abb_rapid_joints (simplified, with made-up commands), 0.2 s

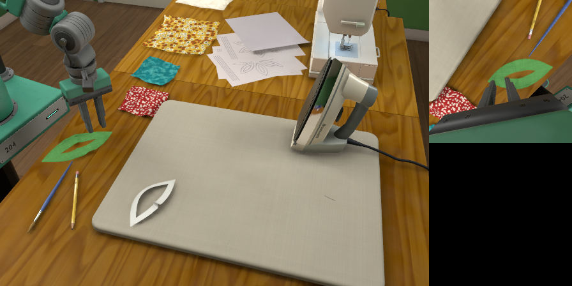R joints -11 -12 18 119 0 55 39, 396 65 47, -1 0 -100, -47 -88 0, 25. Torso joints 498. Camera 1036 -546 730, -32 67 -67, 90 43 0
MoveAbsJ [-11.0,-11.9,17.5,119.4,0.0,55.3,38.9], v10, fine, tool0;
g_MoveTo 25.0;
Set_torso [497.7];

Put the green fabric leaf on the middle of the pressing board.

MoveAbsJ [-11.3,-10.3,19.3,119.8,-0.2,51.1,39.6], v150, fine, tool0;
